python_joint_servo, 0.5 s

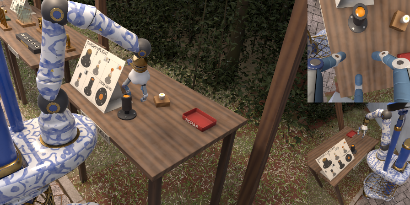R joints 23 5 1 120 20 56 5, 418 -66 216, 13 26 -96, 79 -61 -6, 62, tips 0 -39 147, 34 20 147, -34 20 147. Torso joints 568. Base. Camera -229 -918 838, 56 64 -53, 76 -64 3
arm.servo_j([0.397, 0.080, 0.018, 2.092, 0.351, 0.974, 0.088])
arm.gripper.move(0.062)
arm.move_thumb(0.000, -0.039, 0.147)
arm.move_index(0.034, 0.020, 0.147)
arm.move_middle(-0.034, 0.020, 0.147)
torso.move(0.568)
base.move(0.000, 0.000, 0.000)

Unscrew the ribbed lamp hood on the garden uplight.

arm.servo_j([0.062, 0.259, 0.197, 1.976, -0.009, 0.920, 0.345])
arm.move_index(0.034, 0.019, 0.147)
arm.move_middle(-0.034, 0.019, 0.147)
